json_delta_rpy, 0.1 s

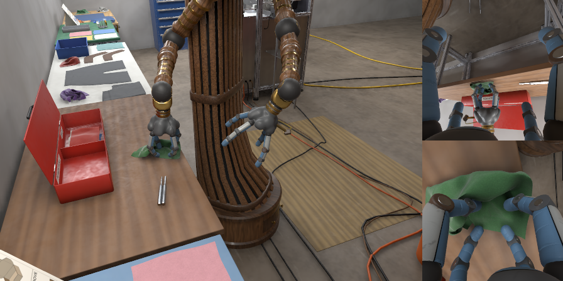R -90 -580 870, -10 3 -99, 94 -31 -10, 57, tips 0 -41 179, 41 0 179, 1 36 177, -40 0 179. L 244 -494 943, -53 -20 -82, 79 -46 -40, 195, tips 0 109 179, 110 0 179, 0 -110 179, -110 0 179. Base. Camera 654 -1505 1599, -42 75 -51, 88 47 -3

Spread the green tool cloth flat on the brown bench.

{"right": {"position": {"x": 0.0, "y": -0.4, "z": 0.3}, "rotation": {"roll": -0.1, "pitch": -0.2, "yaw": -0.4}, "grip": 0.40, "thumb": {"thumb_x": 0.0, "thumb_y": -4.9, "thumb_z": 0.0}, "index": {"index_x": 5.5, "index_y": 0.0, "index_z": 0.5}, "middle": {"middle_x": 0.0, "middle_y": 6.9, "middle_z": 0.6}, "ring": {"ring_x": -5.4, "ring_y": 0.0, "ring_z": 0.5}}}
